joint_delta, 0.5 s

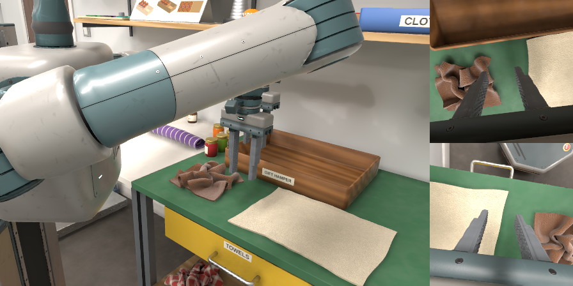R joints 111 -9 -105 101 108 -69 54, 419 181 147, -1 0 -100, -76 65 1, 50. L joints 89 69 -81 124 94 -97 -75, 474 377 158, 0 0 -100, 76 -65 0, 50. Torso joints 642. Base. Camera 324 -604 529, 2 93 -36, 100 -1 3

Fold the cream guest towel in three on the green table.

R454496451514438541536482 L440389473400422553491481 B500500500
